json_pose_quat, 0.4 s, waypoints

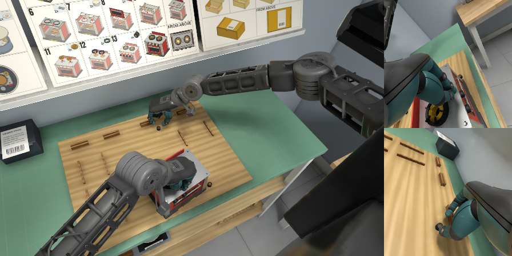R 647 -53 53, 6 7 -100, 59 80 9, 13, tips 15 27 124, 15 66 125, 7 44 74, -10 40 66. L 350 32 141, 1 -5 -100, -11 99 -5, 0, tips 15 -42 123, 24 -48 125, 6 -49 125, -10 -42 58. Base. Camera 113 222 798, 48 -39 -79, -55 -83 9
{"right": {"position": [0.647, -0.053, 0.053], "rotation": [0.016, 0.310, 0.950, 0.041], "gripper": 0.013, "thumb": [0.015, 0.027, 0.124], "index": [0.015, 0.066, 0.125], "middle": [0.007, 0.044, 0.074], "ring": [-0.010, 0.040, 0.066]}, "left": {"position": [0.350, 0.032, 0.141], "rotation": [0.005, -0.054, 0.998, -0.026], "gripper": 0.000, "thumb": [0.015, -0.042, 0.123], "index": [0.024, -0.048, 0.125], "middle": [0.006, -0.049, 0.125], "ring": [-0.010, -0.042, 0.058]}, "base": [0.000, 0.000, 0.000]}

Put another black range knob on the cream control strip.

{"right": {"position": [0.646, -0.055, 0.048], "rotation": [0.016, 0.311, 0.949, 0.040]}, "left": {"position": [0.349, 0.031, 0.127], "rotation": [0.003, -0.054, 0.998, -0.027], "thumb": [0.015, -0.048, 0.122], "index": [0.023, -0.047, 0.124], "middle": [0.006, -0.047, 0.123]}}
